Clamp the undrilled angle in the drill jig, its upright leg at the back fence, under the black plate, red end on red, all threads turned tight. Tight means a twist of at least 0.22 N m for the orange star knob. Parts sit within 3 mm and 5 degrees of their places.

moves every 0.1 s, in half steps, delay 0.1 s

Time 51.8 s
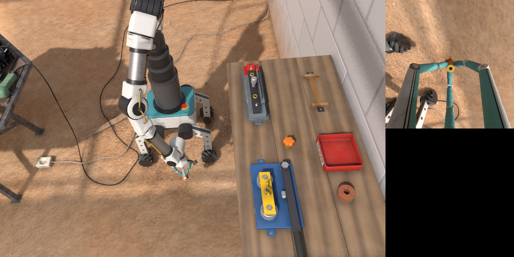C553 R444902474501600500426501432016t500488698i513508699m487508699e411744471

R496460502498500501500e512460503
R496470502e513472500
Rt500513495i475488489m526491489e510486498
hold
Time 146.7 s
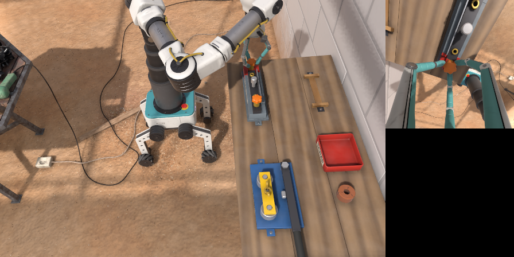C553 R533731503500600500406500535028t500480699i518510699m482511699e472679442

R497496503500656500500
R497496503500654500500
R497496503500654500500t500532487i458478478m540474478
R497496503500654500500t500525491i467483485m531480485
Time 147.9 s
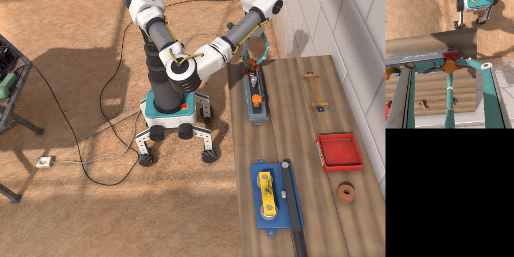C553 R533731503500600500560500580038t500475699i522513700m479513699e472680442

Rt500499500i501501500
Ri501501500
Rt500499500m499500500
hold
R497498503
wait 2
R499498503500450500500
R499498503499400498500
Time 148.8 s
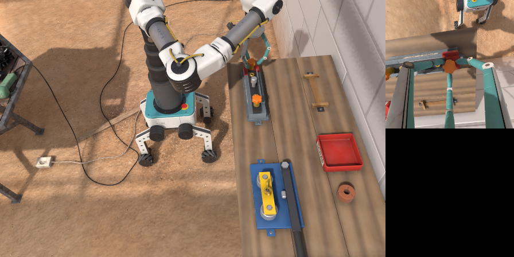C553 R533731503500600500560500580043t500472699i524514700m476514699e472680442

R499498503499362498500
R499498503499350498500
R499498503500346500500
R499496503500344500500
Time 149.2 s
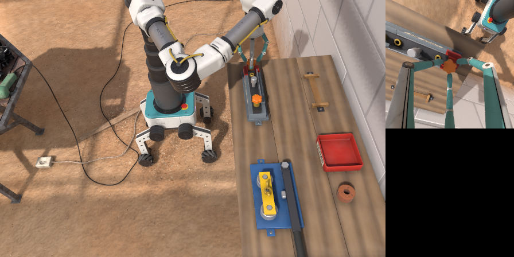C553 R533731503501600500501500600043t500472699i524514700m476514699e472680442

R497496503500344500500
R496496502499344498500
R496498502499344498500
R499498503499342498500
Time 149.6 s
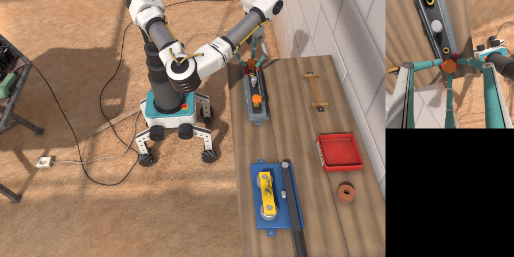C553 R533731503500600501416500555043t500472699i524514700m476514699e472680442

R499498503497342499500
R499496503497344499500
R497496503499344498500
R497496503500344500500e493488494
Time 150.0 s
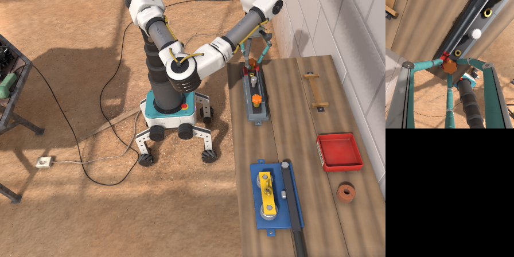C553 R533731503500600500405500469043t500472699i524514700m476514699e472679442

R496498502500344500500
R498498501500344500500
R498498501500344500500
R499498503499344498500
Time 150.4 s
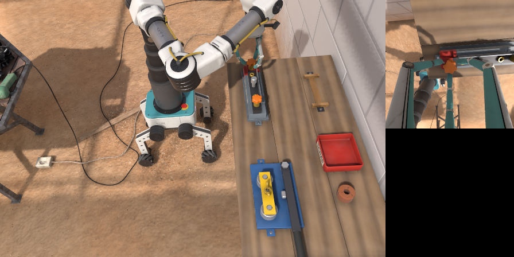C553 R533731503500600500454500411043t500472699i524514700m476514699e472678442

R497498503499344498500
R497496503499344498500
R496496502498342501500
R499496503498342501500
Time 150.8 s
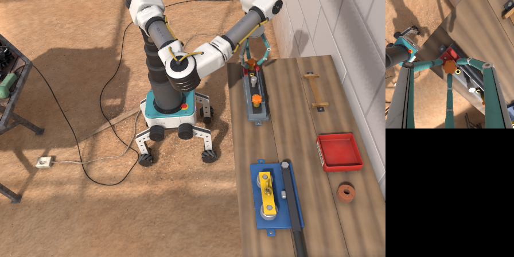C553 R533731503501600500540500408043t500472699i524514700m476514699e472678441

R499498503500344500500
R499498503500344500500
R496498502500344500500
R496498502499350498500t500502500i498498500m502499500
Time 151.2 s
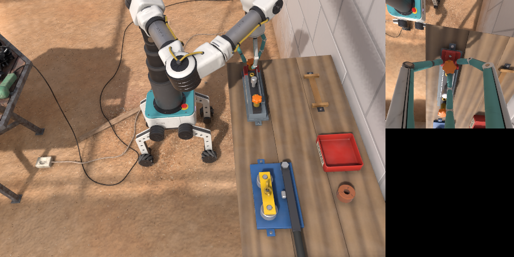C553 R533731504500600500596500474043t500472699i524514700m476514699e472678442

R499498503499386498500t500507500i496497500m504498500
R499498503500428500500t500509500i496497500
R499498503500472500500t500504500i495498500m504498500
R499496503500508500500t500498500i495498500m504497500
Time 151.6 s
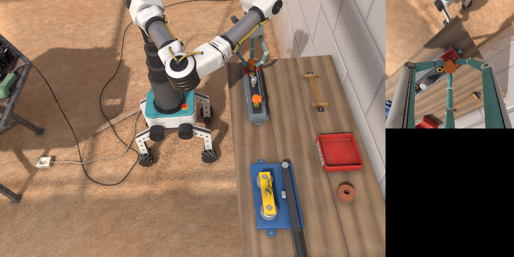C553 R533731503500600501591499542034t500477699i521512700m479512699e472678441

R499496503500558500500t500501500i499500500m501499500e494492496
R499498503500604500500t500515495i484491494m516491494
R498498501500636500500t500529490i468482485m532481485
R499498503500648500500t500537485i457476477m543474477
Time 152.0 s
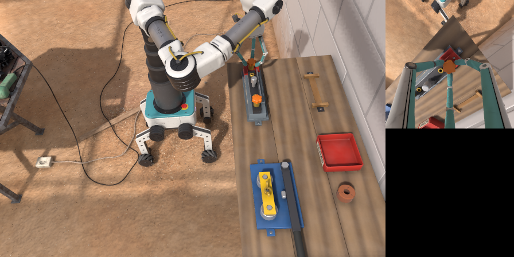C553 R533731503500600501598500521031t500478699i518510699m481512700e472677441

R499496503500652500500t500532487i461478480m538476480
R499496503500654500500t500524492i469483486m529480487
R499496503500656500500
R499496503500656500500i469484486
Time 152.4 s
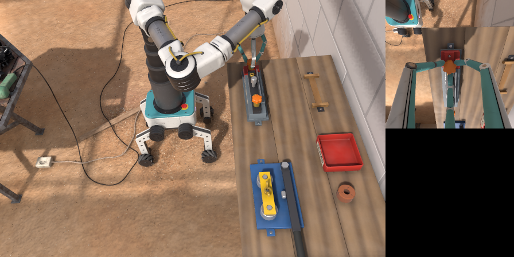C553 R533731503500600500573500432028t500480698i517510699m482512699e472678442

R497496503500656500500
R497496503500654500500
R497496503500654500500e494498496
R497496503502654499500
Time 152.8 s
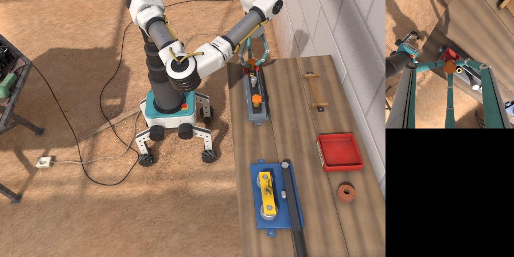C553 R533731503500600500494500400029t500480698i517510699m482512699e473679442

R497496503502656499500t500525491i467482485m531478485
R497496503502656499500t500528489i463480482m535476482
R497496503500656500500t500532488i459478479m539473479
R497496503500654500500t500533487i457477477m541472478
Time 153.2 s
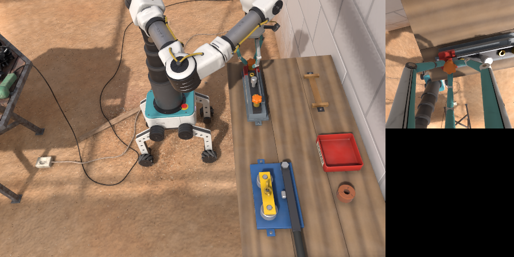C553 R533731503501600500419501441028t500480698i517510699m482512699e472679442

R497496503500654500500
R498496505502654499500
R498496505502654499500e495498498
R498496505502654499500
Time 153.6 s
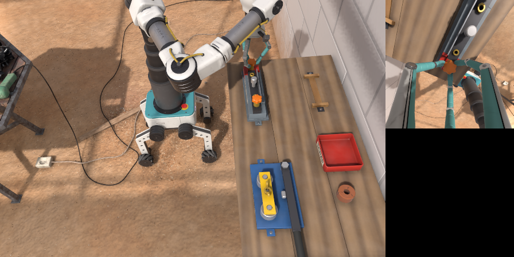C553 R533731503500600500401500514028t500480698i517510699m483512699e472680442

R498496505500656500500
R498496505500656500500
R500496504500656500500
R500496504502654499500t500526491i466483485m531479485
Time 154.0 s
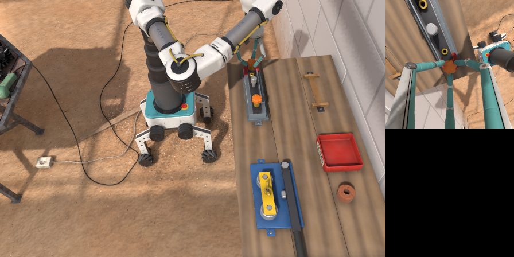C553 R533731503500600500448500585028t500480698i517510699m483512699e472680442

R500496504502654499500t500509497i488494496m511492496
R500496504500648500500t500499500i501500500m499500500
R500496504500614500500t500499500i501501500m499501500
R500496504500574500500t500499500i501501500m498501500
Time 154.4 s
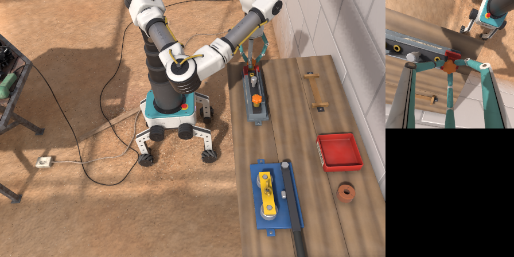C553 R533731503500600500532499595030t500478698i519510699m482512699e472681442

Rt500499500i501502500m498501500
R497496503500514500500t500498500i502502500m497501500
hold
R498498501t500499499i501501500
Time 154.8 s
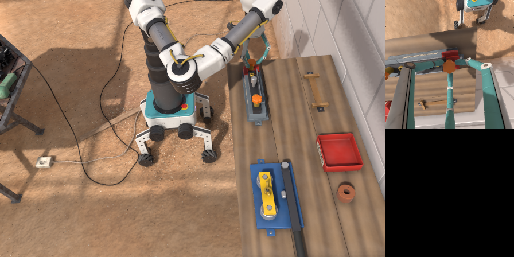C553 R533731504500600500561499580037t500475699i521512699m479514699e473681442

R498498501t500499500i502501500m499500500
Ri502501500m498500500
Rt500499501i502501500
R499498503500492500500t500499501i501501500
R499498503500450500500e493490494
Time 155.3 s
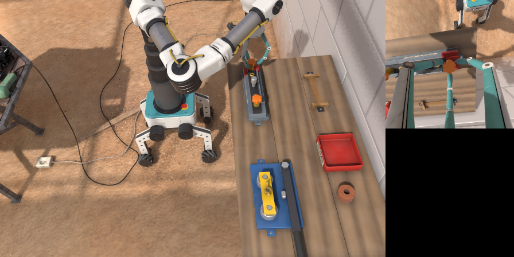C553 R533731503500600500560500580042t500473699i524513699m476514699e473681442

R498498501500402500500
R496496502499366498500
R496496502499350498500
R497496503499346498500
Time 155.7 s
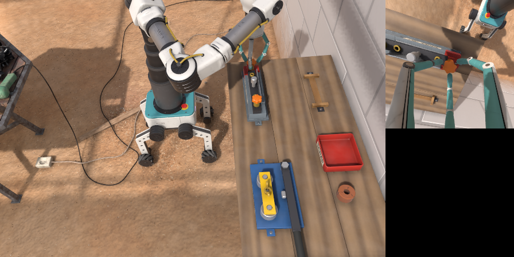C553 R533731503500600501512499599042t500472700i524514699m476514699e472680442

R499498503500344500500
R499498503498344501500
R499498503499344498500
R497496503499344498500
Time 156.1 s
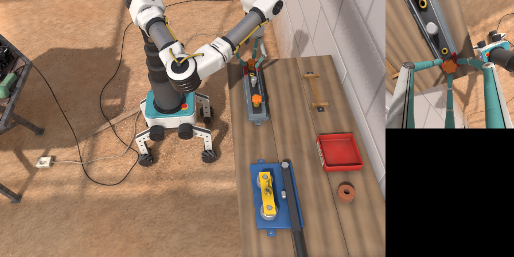C553 R533731503500600500431500572042t500472700i524514699m476514699e472680442

R496496502499344498500
R496496502499342498500
R498498501500342500500
R499498503500342500500e494490496
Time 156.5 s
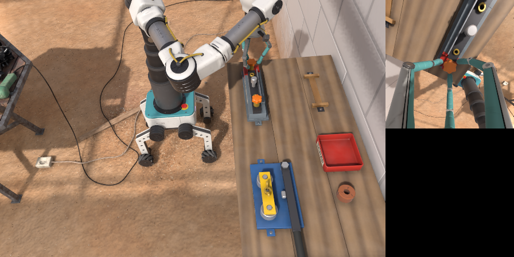C553 R533731503500600501402501480042t500472700i524514699m476514699e472679442

R499498503497344499500
R499496503499344498500
R496496502499344498500
R498496501500344500500
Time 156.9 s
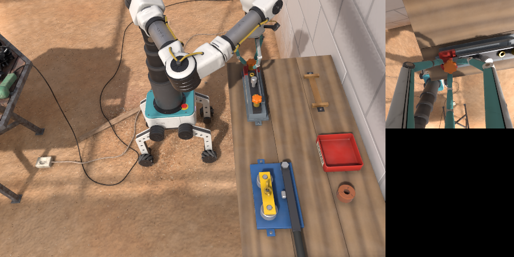C553 R533731503500600500454500411042t500472700i524514699m476514699e472678442

R498498501500344500500
R499498503500344500500
R497498503499344498500
R496496502499344498500
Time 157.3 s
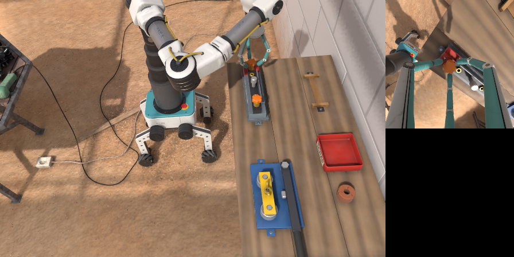C553 R533731503500600501530501404042t500472700i524514699m476514699e472678442

R496496502499342498500
R498498501498342501500
R499498503498342501500
R499498503500344500500
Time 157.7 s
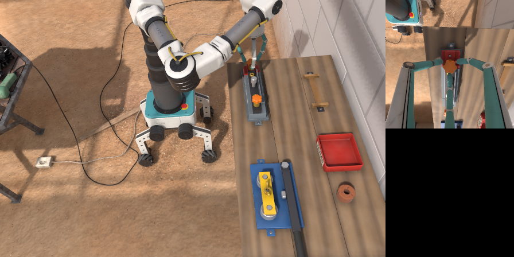C553 R533731503500600500597500474042t500472700i524514699m476514699e472678442

R499498503500352500500t500503500i498499500m502499500
R496498502500386500500t500505500i496498500m504498500e494490496
R497498503499428498500t500505500
R499496503499472498500t500505500i496498500m503498500
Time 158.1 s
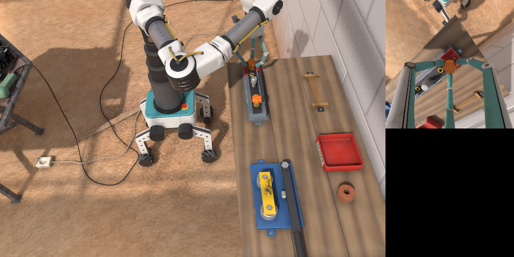C553 R533731503500600500591500542035t500477700i521512699m479512699e472677441

R499496503500508500500t500501500i496498500m503498500
R499498503500558500500i496498500m504497500
R499498503500604500500t500508498i492496498m507495498
R498498501500636500500t500522493i476487491m523486491
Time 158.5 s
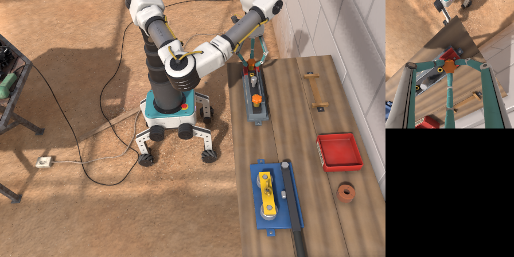C553 R533731503500600500595500530033t500477700i519511700m481512700e472677441

R496498502500648500500t500534486i462479481m537477481
R499496503500652500500t500534485i459477478m539475479
R499496503500654500500t500532487i460478480m536475481
R499496503500656500500i460477479m537474480
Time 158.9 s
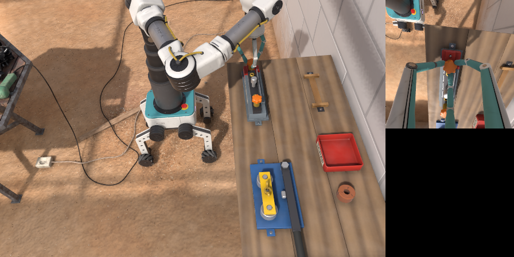C553 R533731503500600500587500450028t500480698i518510699m483512699e472678441

R499496503500656500500t500533487i458477478m539473479
R498496501500656500500t500534486m539473478
R498496501502654499500e492496497
R498496501502654499500
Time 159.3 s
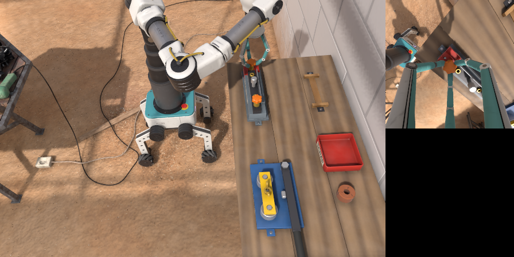C553 R533731503500600500516500401028t500480698i518510699m483512699e472679442

R498496501500654500500
R498496501500656500500
R498496501500656500500
R496496502500656500500
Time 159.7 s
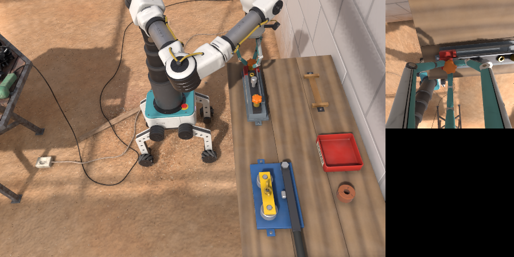C553 R533731503500600500426500432028t500480698i517510699m483512699e472679442

R496496502500654500500
R497496503500654500500
R497496503500654500500i458477477m539472478e494496496
R497496503502656499500
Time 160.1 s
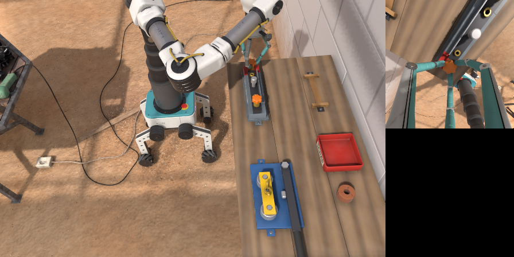C553 R533731503500600500401500514028t500480698i518510699m483512699e472680442

R497496503502656499500
R497496503500656500500
R497496503500654500500
R497496503500654500500
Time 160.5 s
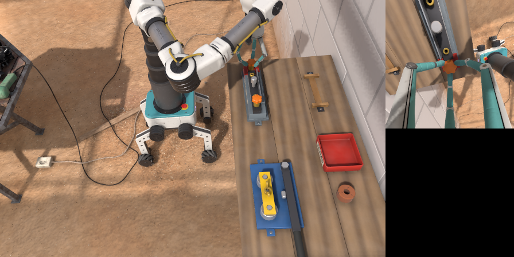C553 R533731503500600500439500579028t500480698i517510699m483511699e472679442

R497496503500654500500t500525491i467482485m530478485
R499496503500654500500t500509497i488494496m511492496
R499496503500648500500t500499500i501500500m500501500
R499496503500614500500t500499500i501501500m499501500
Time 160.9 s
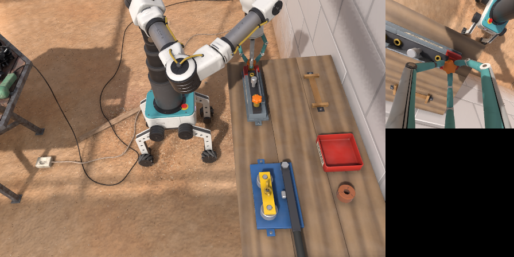C553 R533731503500600500521500598029t500479698i518510699m482512699e472680442

R499496503500574500500t500499500i501501500m498501500
R499496503500536500500t500499500i501502500m498500500
Rt500497500i502502500m497501500
Ri502502500
